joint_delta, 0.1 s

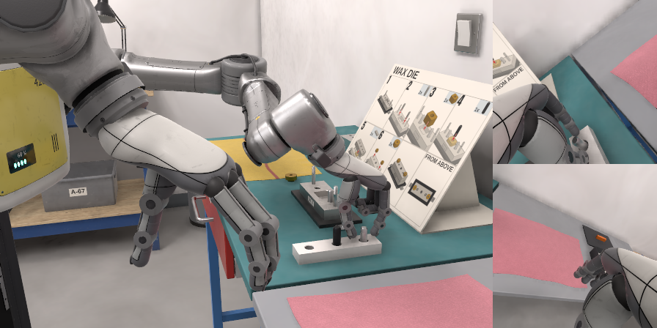R joints 73 94 -59 102 -95 65 -146, 601 -402 1052, 0 0 -100, 100 -5 0, 104, tips 9 -10 133, 25 112 135, 7 113 135, -11 113 131. L joints 82 29 -81 88 50 -88 103, 747 22 891, 0 0 -100, -91 -42 0, 13, tips 15 -30 134, 17 -71 136, 7 -47 80, -11 -44 71. Torso joints 640. Base. Camera 749 -801 1278, -23 92 -31, 97 23 -4

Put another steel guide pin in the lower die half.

L500500500500500500500494t501496500i500505500m500500500r500500499 B500500500
